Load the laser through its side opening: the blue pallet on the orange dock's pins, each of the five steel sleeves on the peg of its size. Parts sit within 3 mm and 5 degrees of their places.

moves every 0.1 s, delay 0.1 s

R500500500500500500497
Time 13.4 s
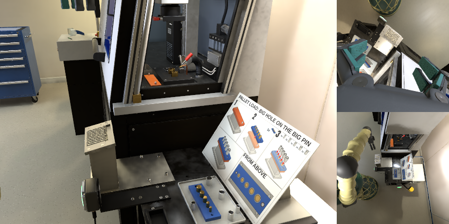C524 R436511449499600500442500581112e458398345

R504505499499498501500
R510513497498494502493
R518522494497490503500
R525531492496487505495
R528535491495484505500
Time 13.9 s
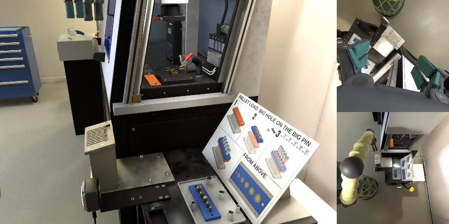C524 R443521447495600495431500572099e470403348

R529536491495483505495e545527513
R528537491494484504500e542529513
R529537491494484504495
R529536491494484503500
R529536490493484503495
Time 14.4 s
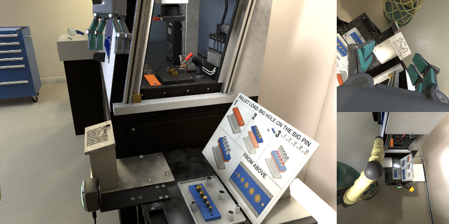C524 R458539442490598483413499549089e489416354

R528536490493483502500e527530515
R529537491493483502495
R530537491493484502500
R529536491493484501495
R528536491493484500500e513528515
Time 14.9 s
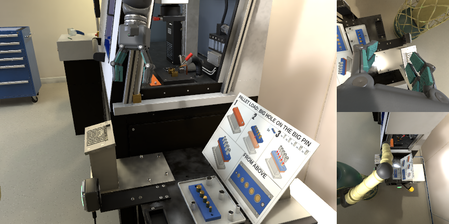C524 R475560437493594467402499520075e503432361

R529536491493484500496e512528515
R530536491493483499500e509527516
R530536491493483499495
R529537491493483499500
R529537491493483498495
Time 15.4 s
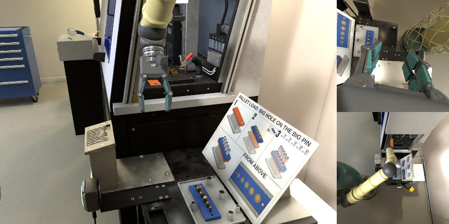C524 R493583431506588453401499485063e511451371

R529536491493484497500e500524516
R529536491493484496495e500525516
R530536492494483496500e499524516
R530535492494483496495
R530536492494483496500
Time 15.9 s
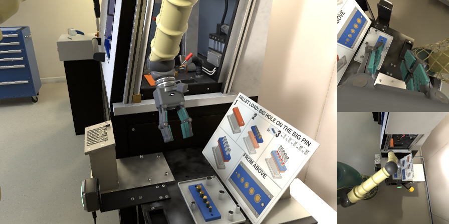C524 R508601426524581447409499458049e511463378

R529536492494483496496e495524516
R529537492495483495500e496525515
R528540492496484495500e495528516
R522541494497487496500e495530515
R515541497498491496500e499533511
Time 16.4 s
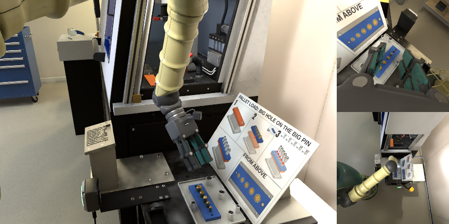C524 R524623421545573449426499433043e510477387

R509534499499494497500e509535502
R504526500500497499497e512529497
R501516500e506515498
hold
hold
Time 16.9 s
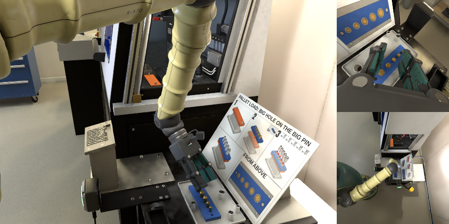C524 R528637421551571451431499428040e512493389

hold
hold
hold
hold
R499501500500500500490
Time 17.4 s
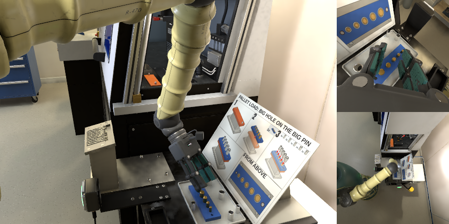C524 R527637421551571451431500427040e512493389

R500508500
R501516500500501500492
R500517500
R500515501e500514502
R500511500e501512501
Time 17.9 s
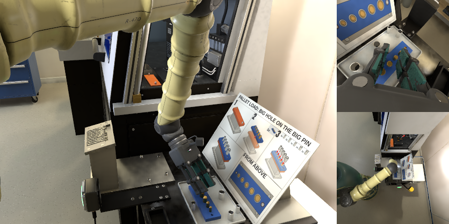C524 R527644421550571450430499428028e512498390

R500507500e501507500
hold
hold
R500499500500500500479
hold
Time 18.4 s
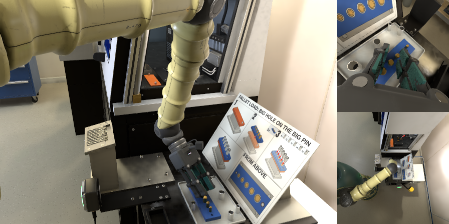C524 R527646421551571451431499428026e512501390

hold
hold
hold
hold
R500488500
R500476500500501500500
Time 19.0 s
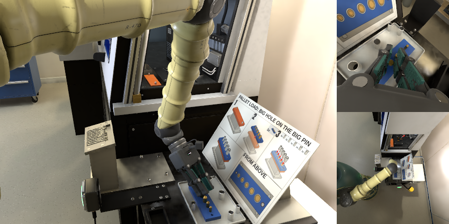C524 R527645421551571451431499428015e512500390

R499468502500507499500e504479493
R498465503500513499500
R499471505500516500500
R499478506500518500500
R498483505499519500500
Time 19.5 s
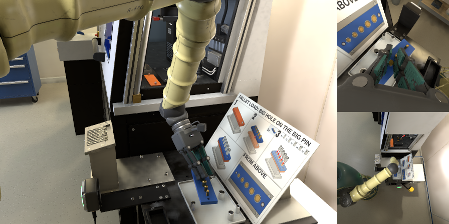C524 R527629423538571441416500446015e515491386

R498484506499518500500e507503494
R498486506500518500500e508505494
R499487505500518500500e506503495
R498486506500518499500e506503495
R498485507500518499500
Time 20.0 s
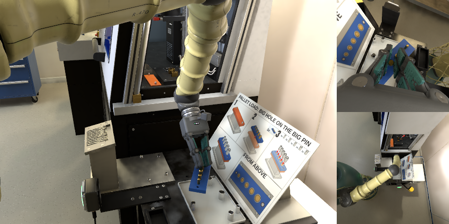C524 R526621426515571431402500479015e518493383

R498486506500518500500
R498486506500518500500
R499485507499518500500
R498485507499518500500
R498485507500518500500
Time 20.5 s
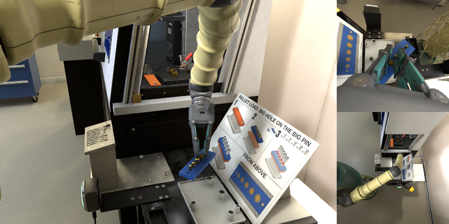C524 R525614429493571429400500510015e521493381

R498485508500518500500e509502491
R498485508500518500500
R499485508500518500500
R498485509500518500500
R498484510500518500500
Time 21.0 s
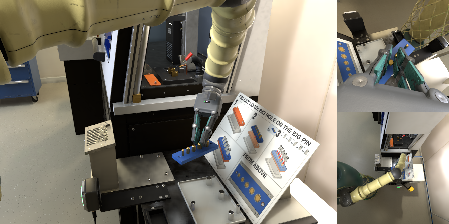C524 R524606434467571438411500546015e526493375

R498484510500518500500
R498484510500519500500
R497484511500519501500e509497488
R498485511500517501500e509498488
R499491506500510500500
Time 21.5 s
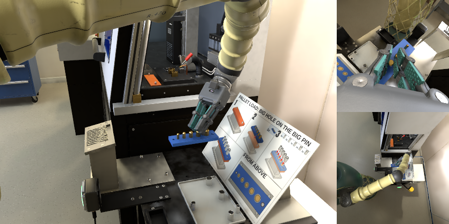C524 R523598440448571452433500574015e530490370

hold
R499499500
hold
R500498501500501500500
R499492505500508500500
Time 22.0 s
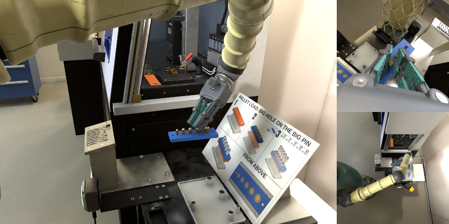C524 R523597441446571454435500576015e530490369

R498486510500515501500
R498483513500518501500
R498482514500518500500
R498481515500518500500
R497481516500518500500e506490487
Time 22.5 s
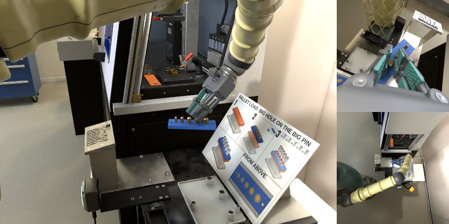C524 R522589448435571473462500593015e533485364

R497481517500518500500
R498481517500519500500
R498481518500519500500
R497481518501518500500
R496481519501518500500
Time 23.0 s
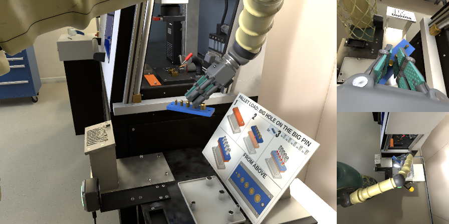C524 R520579458430571497496500600015e534478358

R496481520500518500500
R496482522500518500500
R495483524501519500500
R493484526501519500500e499489496
R492484529500518500500
